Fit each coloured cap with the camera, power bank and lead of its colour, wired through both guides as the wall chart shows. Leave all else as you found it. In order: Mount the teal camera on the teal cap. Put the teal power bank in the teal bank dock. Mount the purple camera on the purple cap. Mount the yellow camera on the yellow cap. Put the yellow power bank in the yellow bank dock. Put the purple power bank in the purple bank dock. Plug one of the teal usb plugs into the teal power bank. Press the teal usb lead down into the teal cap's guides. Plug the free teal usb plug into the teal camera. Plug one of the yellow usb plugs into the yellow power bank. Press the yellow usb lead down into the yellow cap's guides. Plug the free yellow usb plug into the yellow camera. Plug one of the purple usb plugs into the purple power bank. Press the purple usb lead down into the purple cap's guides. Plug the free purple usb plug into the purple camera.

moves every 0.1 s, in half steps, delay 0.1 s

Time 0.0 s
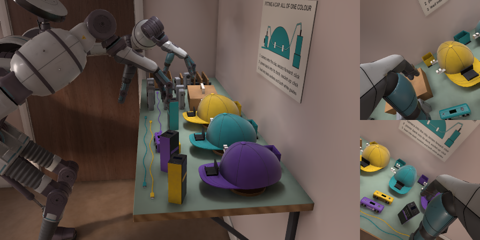C524 R470583478499600500599501511119t521486652i530630654m506630655e359582422 L497599611499600500401499489119t522514652i530370654m506370654e428577711

hold
R500494500 L500494500e503518492
R500478500e502488502 L500478500e506540479
R498460500e504472502 L500460500e507548465
R500446500500500498500e502456502 L500446500e506536459
R498442500e500446500 L498442500e506526457
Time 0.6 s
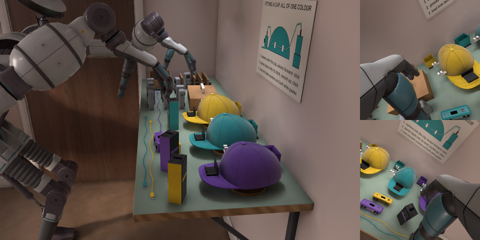C524 R470574478500600500599500511119t521486652i530630654m506630655e360577422 L497590611499600500401499489119t522514652i530370654m506370654e430584705

R500442500e500444500 L498444500e506522455
R500452500e500448500 L500452500e503520453
R502466500e498460500 L502468500e498522456
R502486500500500502500e500482502 L502490500e494532460
Le497530472
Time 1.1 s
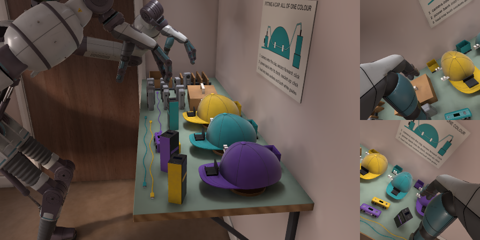C524 R470565478499600500599501511119t521486652i530630654m506630655e360566422 L496581611499600500401499489119t522514652i530370654m506370654e429590694

hold
hold
L500496500
hold
hold
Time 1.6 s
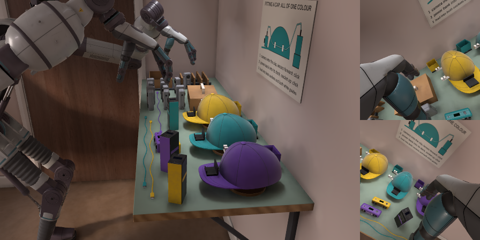C524 R470565478499600500599501511119t521486652i530630654m506630655e360566422 L496582611499600500401499489119t522514652i530370654m506370654e429592693

B500497500
B499494500
B498490500
B498486499
B497482499
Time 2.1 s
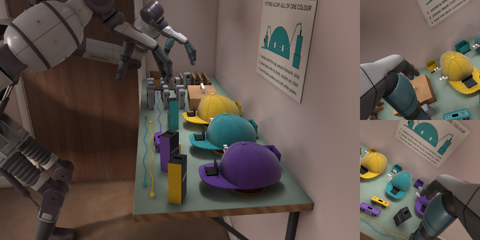C524 R470565475499600500599501511119t521486652i530630654m506630655e360566418 L496582608499600500401499489119t522514652i530370654m506370654e429592689

B497478499
B496475499
B496472499
B495469499
B495467499
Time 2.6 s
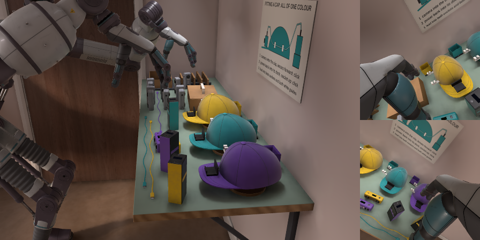C524 R469565462499600500599501510119t521486652i530630654m506630655e359566405 L496582594499600500401499490119t522514652i530370654m506370654e429592676

B495465499
B495463499
B494460499
B494459498
B494458498
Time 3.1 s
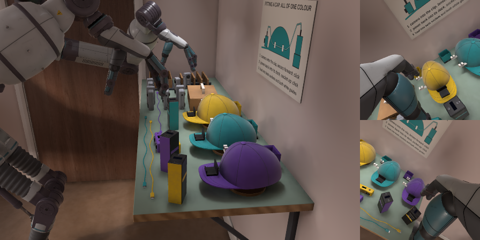C524 R468565442499600500599501510119t521486652i530630654m506630655e357566386 L495582574499600500401499490119t522514652i530370654m506370654e429592656

B494458498
B493458499
B493458499
B494458499
B494459498
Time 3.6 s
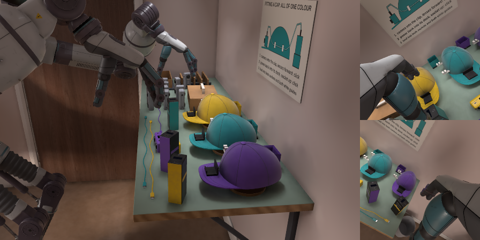C524 R466565420499600500600501509119t521486652i530630654m506630655e355566364 L494582552499600500400499490119t522514652i530370654m506370654e428592634

B494460498
B494462499
B495464499
B495466499
B495468499
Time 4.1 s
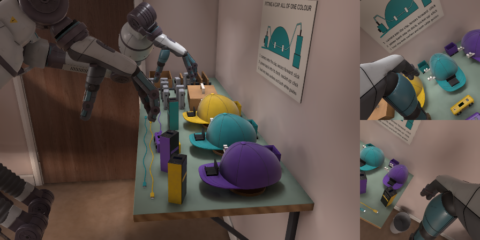C524 R464565400499600500600501509119t521486652i530630654m506630655e353566345 L493582531499600500400499491119t522514652i530370654m506370654e428592615

B496471499
B496475499
B497478499
B497481499
B498485499
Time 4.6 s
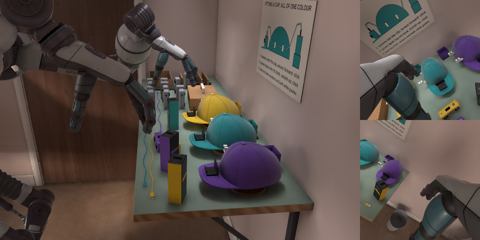C524 R463565386499600500600501509119t521486652i530630654m506630655e352566332 L493582518499600500400499491119t522514652i530370654m506370654e428592602

B498489500
B499493500
B499496500
hold
hold
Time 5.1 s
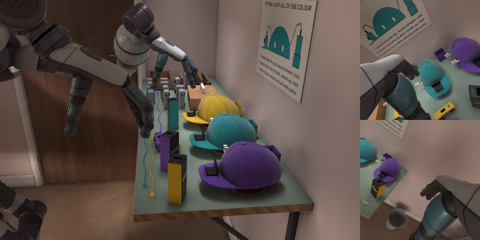C524 R463565383499600500600501509119t521486652i530630654m506630655e352566329 L493582515499600500400499491119t522514652i530370654m506370654e427592598

hold
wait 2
E505498
E524490
E547479
E562473
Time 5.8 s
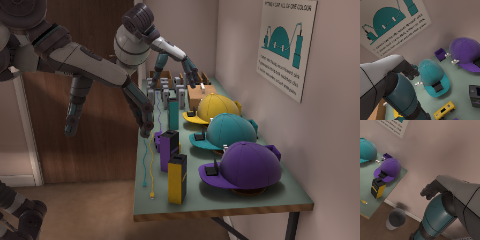C524 R463565383499600500600501509119t521486652i530630654m506630655e352566329 L492582515499600500400499491119t522514652i530370654m506370654e427592598

E554476
hold
hold
hold
hold
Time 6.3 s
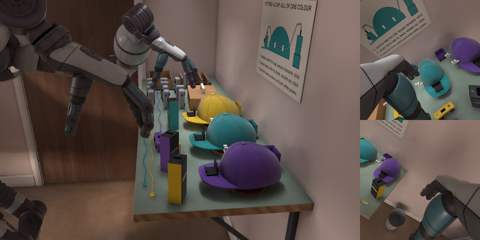C524 R463565383499600500600501509119t521486652i530630654m506630655e352566329 L492582515499600500400499491119t522514652i530370654m506370654e427592598

hold
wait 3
R500500500500498500500
R502502502
R502504502500494502500
R502506502498492502500e504504501
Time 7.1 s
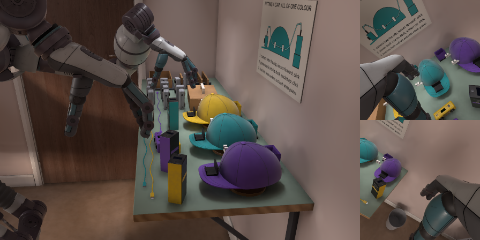C524 R463566383498600500599502510119t521486652i530630654m506630655e352565329 L492582515499600500400499491119t522514652i530370654m506370654e427592598

R504508503498490502500
R503510504498488502500e504508501
R505512507498486502500e504504501
R505512507498482502500e506506501
R507514507497480504500e508502501
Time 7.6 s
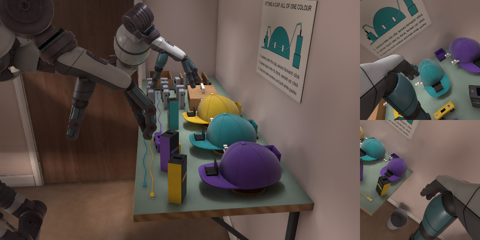C524 R464568384497600497598503522119t521486652i530630654m506630655e353566329 L492582515499600500400499491119t522514652i530370654m506370654e427592598

R507514507497480504500e508502501
R507514507496478501500e512502504
R507518509496476501500e508504501
R509516509496474499500e514502504
R511518510498472502500e510502501
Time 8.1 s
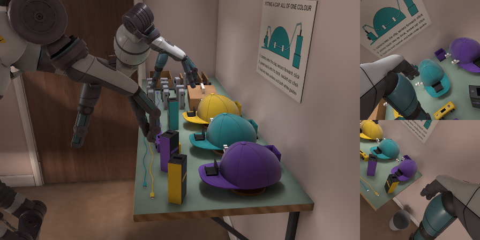C524 R466572386496600493591506541119t521486652i530630654m506630655e356566330 L492582515499600500400499491119t522514652i530370654m506370654e427592598

R513516510498472500500e516500504
R513518512498470500500e516500504
R513518512496470497500e516500504
R513516510496468497500e510496501
R513518510496468497500e510496501
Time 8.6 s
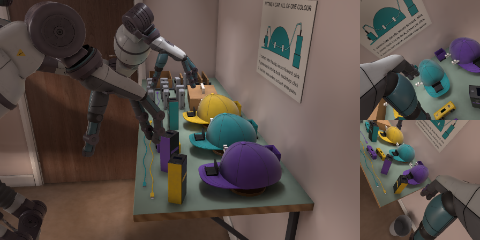C524 R469577389499599490577507563119t521486652i530630654m506630655e359566331 L492582515499600500400499491119t522514652i530370654m506370654e427592598

R515514510499468496500e516494504
R517516512499468496500e516498504
R517518510499468494500e516494504
R519516509499468494500e510490501
R519514511499468492500e510490501
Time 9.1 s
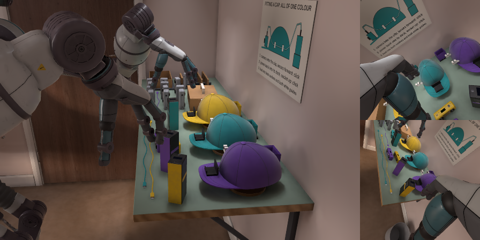C524 R473581391506599489557505582119t521486652i530630654m506630655e363565331 L492582515499600500400499491119t522514652i530370654m506370654e427592598

R519512511499470492500e516494504
R517512508499470492500e514496504
R519510507499472490500e514492504
R519510507499472490500e508486501
R519510509499474490500e508486501
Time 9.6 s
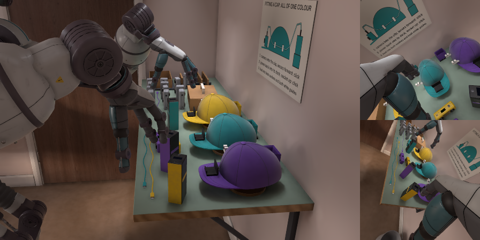C524 R478584393517598491534502594119t521486652i530630654m506630655e366563332 L492582515499600500400499491119t522514652i530370654m506370654e427592598

R519508507500474488500e512492504
R520508505500476488500e512494504
R518508504499476490500e506490501
R518506502499478490500e506488501
R516504502501480490500e504490501
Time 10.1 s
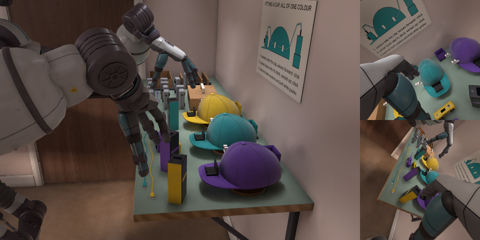C524 R484585394527596496514501599119t521486652i530630654m506630655e369560333 L492582515499600500400499491119t522514652i530370654m506370654e427592598

R516504502501482490500e504488501
R514504500499484490500e502490500
R514502500499486490500e502492500
R514502500499486490500e502492500
R512502500501488492500e502492500
